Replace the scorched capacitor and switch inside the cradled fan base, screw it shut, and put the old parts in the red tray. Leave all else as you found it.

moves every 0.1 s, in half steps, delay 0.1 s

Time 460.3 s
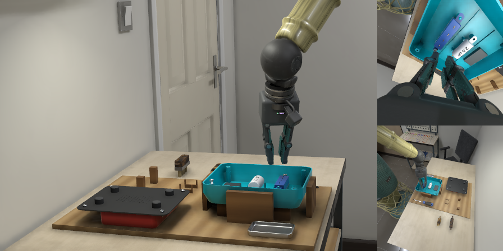C512 R542588590497595532401500489018e619450611

R450500474495402497500e468522596
R448500475494402496500e460534610
R448500475494402496500e453546616
R450502474496402495500e448558620
R450500474497400497500e442572621
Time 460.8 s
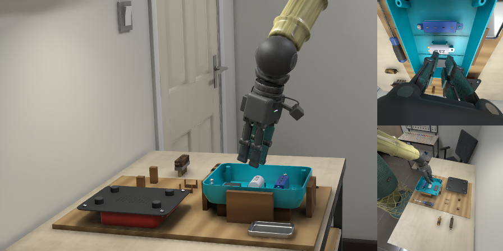C512 R528588583477596514450501413018e609457638

R450500476497402497500e440584614
R453502477499406496500e439590597
R455502477501408496500e439594578
R454500475503408495500e440594561
R457500476503410497500e441592544
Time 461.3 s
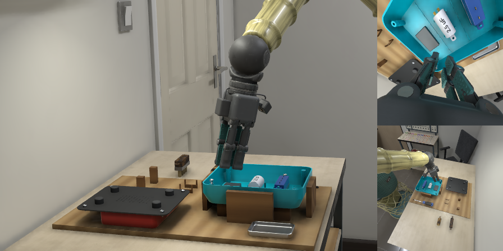C512 R515588576480598492538501408018e592480666

R459502477503410497500e443588531
R467504483501420497500e450574516
R479506488501438497500e465554509
R489504493502460499500
hold
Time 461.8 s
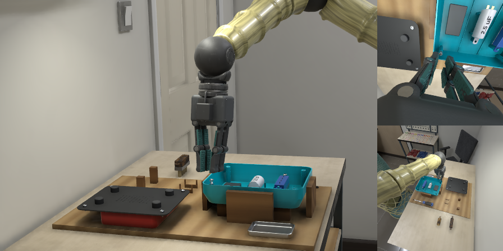C512 R505589572493598484591500458018e579501673

hold
hold
hold
hold
R501514497
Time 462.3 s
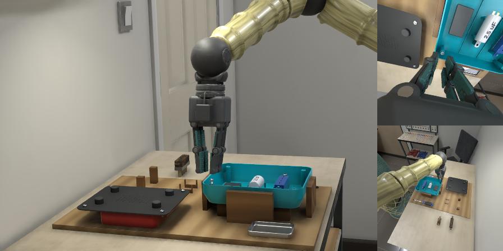C512 R504589571494599484594500465018e578502673

R499528496
R499530496
R499520498
R501510497
hold
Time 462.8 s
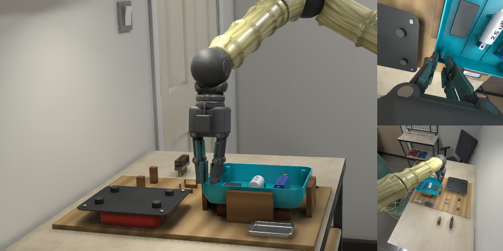C512 R504595571494599484594500465018e576504672

hold
hold
R498498501500500500482
hold
R500500500
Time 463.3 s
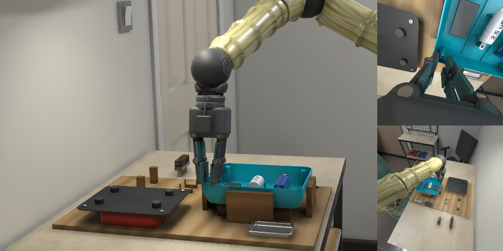C512 R504595571494599484594500465017e576504672

hold
hold
hold
R502498499500494500500
R502498499500488500500e497512509
R502496499
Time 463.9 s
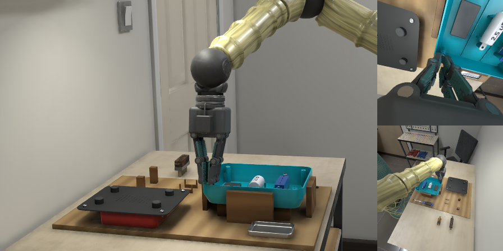C512 R504595571495599484595500468008e576504672

R502494499
R501492497
R502492499
R500494500500500500500
hold
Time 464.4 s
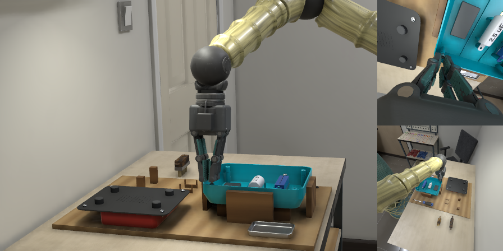C512 R504593571495599484595500470008e576505673

hold
hold
R513488500
R528478502
R549482503
R567492506e529484526
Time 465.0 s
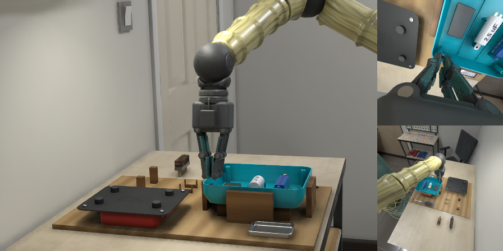C512 R507591571495598484595500470008e578503674

R574498508e533486529
R571500506e529484526
R558510503e518490517
R538522500
R517526501
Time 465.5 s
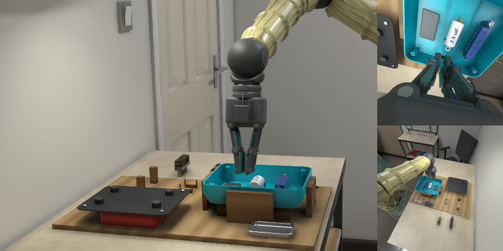C512 R525591572494598484595501470008e585498680

R504522501
R500512500
hold
hold
hold
hold
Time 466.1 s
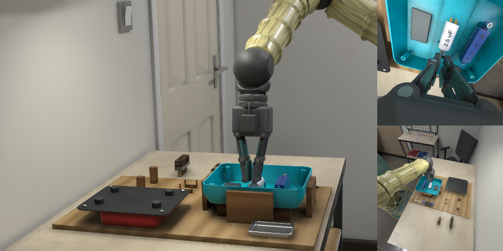C512 R527596572495599484595500470008e585499680

R498506501
R498512501
R498510501
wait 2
R500500500
R500504500
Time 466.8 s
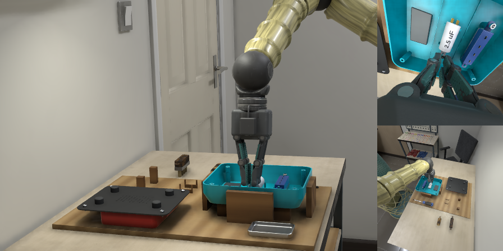C512 R527597573495599484595500470008e584499680

R500506500
R499508498
R499510498
R500508500
R500500500
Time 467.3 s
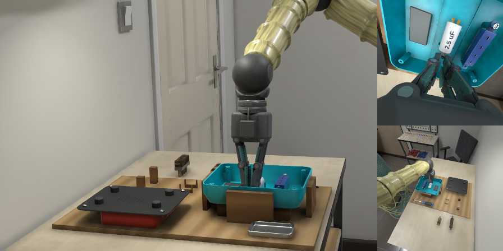C512 R527599572495599484595500470008e584500680

hold
hold
hold
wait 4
R502504499
hold
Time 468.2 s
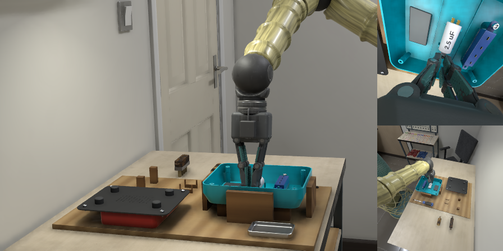C512 R527599572495599484595500470008e584500680

R500504500
hold
R500502500
hold
hold
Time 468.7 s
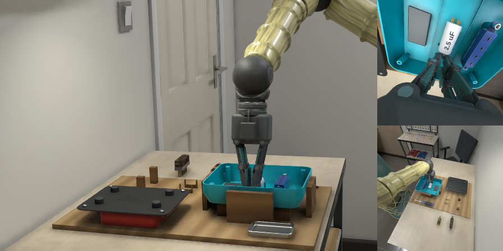C512 R527600573495599484595500470008e584500680

R500500500500500500510
hold
hold
hold
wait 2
R499474498500500500528
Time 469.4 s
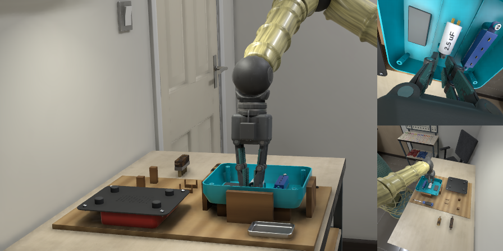C512 R527600573495599484595500470018e584500680

R501448502500502500500
R503438516502520499500e532466507
R505448536504540499500e542458507
R509468567507560496500e557450515
R515488592506574494500e566452521
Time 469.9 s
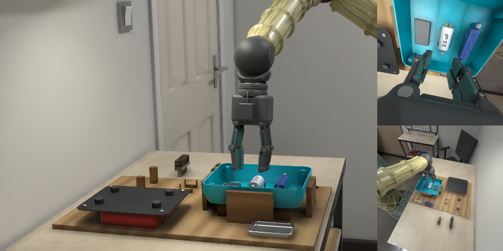C512 R527590575493599485592500460046e590493681

R517498604506578494500e569456524
R515500606506578494500e564462522
R515500605506580492500e561468518
R515500605505580490500e558472517
R517500604503578491500e556476518
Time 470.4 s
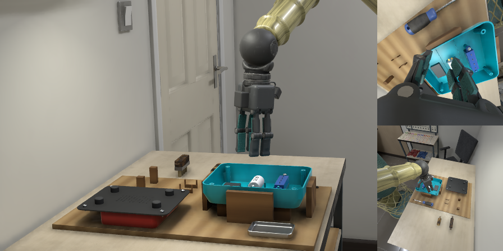C512 R531587603492600496538499407046e608482688

R515500600503576491500e550480518
R512506576501568491500e535486510
R507514548500554494500e516488499
R503512522501530496500e504492494
R500504506501510497500e499496496
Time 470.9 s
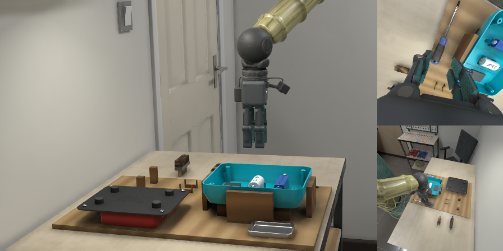C512 R535589626499600499474499404046e620478692

R500500500502502499500
hold
hold
R499524498
R498550501500502500500e476514497
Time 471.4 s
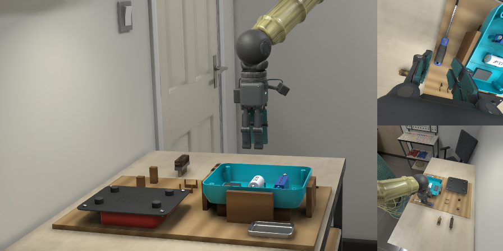C512 R535589627500600500469500405046e620477691

R496570501e466522498
R498578501e461524496
R500574500e462522493
R501562497e467520494
R502546499
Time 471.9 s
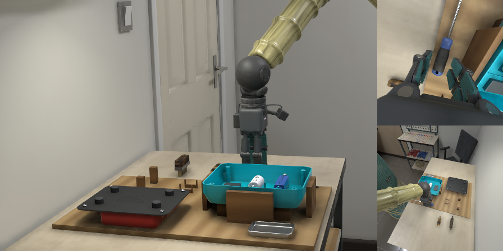C512 R534607627500600500468500405046e611482690

R500530500
R500512500
hold
hold
R500500500500500500460
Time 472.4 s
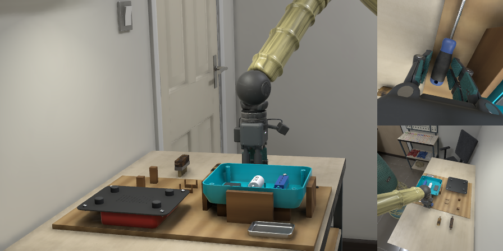C512 R534614627500600500468500405046e607484689

R500500500500500500460
R499500498500500500460
R500500500500500500467
hold
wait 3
R501482502502504499500
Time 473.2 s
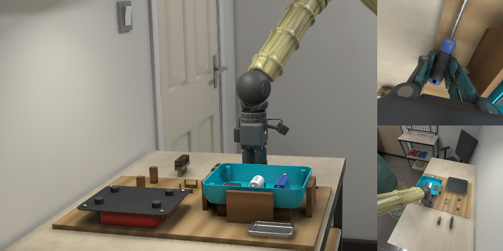C512 R534614627500600500468500405033e607484689

R499464509505508503500
R498456528513524506500e529460478
R498460547520540510500e530444457
R500462552525548511500e527432435
R505464547526550510500e522432419
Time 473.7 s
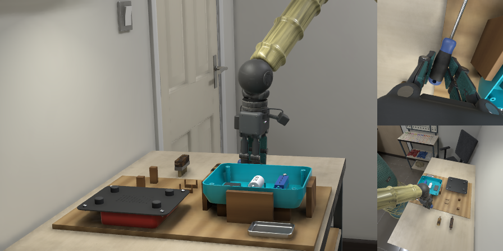C512 R534606633496600509452506413033e613476684

R512462543527550512500e519434410
R516462537527550512500e516438407
R521462531527550512500e512444400
R522464522527550512500e508452394
R526464515527550512500e507458391
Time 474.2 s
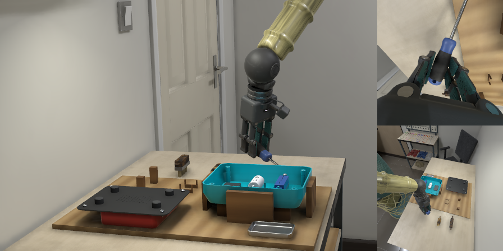C512 R537598644494595532419514443033e618459661

R528464508527550512500e502464388
R530466501526550510500
R529468491525550511500
R526472483525550513500e492488391
R527474479525550513500e490496396
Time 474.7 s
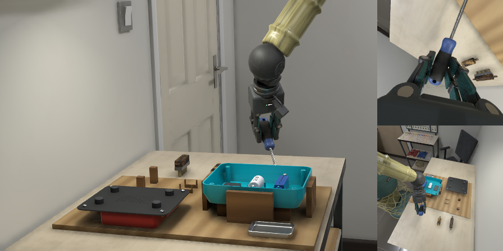C512 R545587646506583556401511494033e619450632

R520486470522542510500e483504407
R512500467517532507500
R504510473509520503500
R499512484
hold
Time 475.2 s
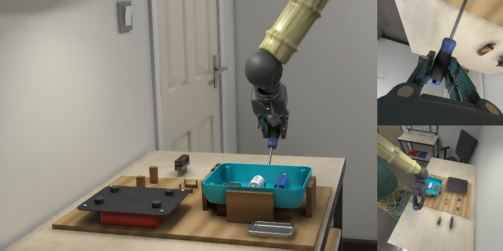C512 R549585639520573566404500529033e614452609

hold
hold
R499500498
hold
hold
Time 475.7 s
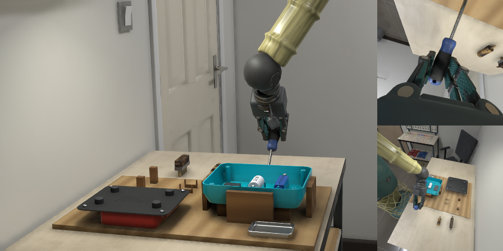C512 R549586638520573565405500530033e614452608

R497494490490500503500
R493486479481500506500
R493478473473500509500e538482572
R493476471468500510500e543482589
R490476470464500512500e546486597
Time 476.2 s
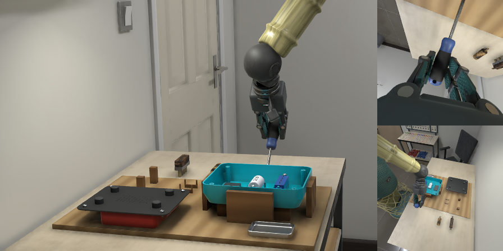C512 R548583635518580557405500530033e618450616

R490476470461500510500e544492599
R490478470461500510500e539500597
R491482471464500512500e534506594
R488484470466500511500e530510593
R490486470464500512500e526516595
